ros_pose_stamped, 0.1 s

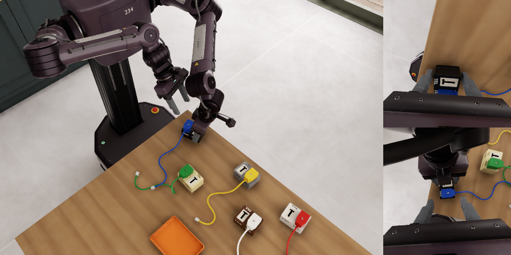R 484 -13 949, 37 14 -92, 35 -94 0, 58. L 551 14 829, -21 -7 -98, 35 -94 0, 62. Camera 1100 -456 1816, -47 37 -80, 64 77 -2
right_pose: {position: {x: 0.4838, y: -0.0133, z: 0.9491}, orientation: {x: -0.964, y: -0.173, z: -0.197, w: 0.035}}
right_gripper: {position: 0.0578}
left_pose: {position: {x: 0.5507, y: 0.0144, z: 0.8288}, orientation: {x: 0.978, y: 0.177, z: -0.110, w: 0.018}}
left_gripper: {position: 0.0620}

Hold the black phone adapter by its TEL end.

right_pose: {position: {x: 0.4810, y: -0.0137, z: 0.9536}, orientation: {x: -0.965, y: -0.174, z: -0.196, w: 0.033}}
left_pose: {position: {x: 0.5498, y: 0.0140, z: 0.8292}, orientation: {x: 0.983, y: 0.177, z: -0.052, w: 0.008}}
